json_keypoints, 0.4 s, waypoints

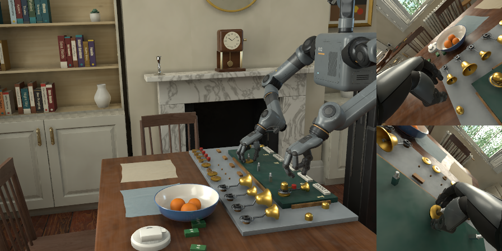R 476 -50 55, 2 -1 -100, 100 6 2, 40, tips 17 20 123, 26 74 124, 6 77 125, -14 43 56. L 477 476 184, 0 0 -100, -100 -3 0, 29, tips 16 -24 123, 26 -70 124, 6 -70 124, -13 -40 66. Base. Camera 1011 1602 654, -14 -96 -24, -99 15 -3
{"right": {"points": [473.3, -49.3, 174.7, 446.2, -51.9, 54.1, 505.7, -48.5, 55.4], "thumb": [16.6, 19.5, 123.3], "index": [26.0, 74.2, 124.1], "middle": [5.6, 77.0, 124.7], "ring": [-13.6, 42.8, 56.4]}, "left": {"points": [476.3, 475.6, 304.3, 451.9, 475.3, 184.2, 501.2, 476.8, 184.3], "thumb": [16.4, -24.2, 123.1], "index": [25.7, -70.3, 124.3], "middle": [5.6, -69.8, 124.2], "ring": [-13.1, -39.9, 66.3]}, "base": [0.0, 0.0, 0.000]}

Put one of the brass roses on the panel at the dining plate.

{"right": {"points": [472.9, -49.5, 173.8, 436.9, -52.7, 53.0, 514.5, -48.3, 54.7], "thumb": [16.6, 8.0, 123.3], "index": [26.3, 82.1, 124.3], "middle": [5.6, 81.7, 124.8], "ring": [-13.6, 41.8, 61.4]}, "left": {"points": [476.4, 475.7, 304.3, 452.1, 475.4, 184.2, 501.2, 476.9, 184.3], "thumb": [16.4, -24.0, 123.1], "index": [25.4, -70.3, 124.3], "middle": [5.6, -69.9, 124.2], "ring": [-13.2, -39.9, 65.9]}}
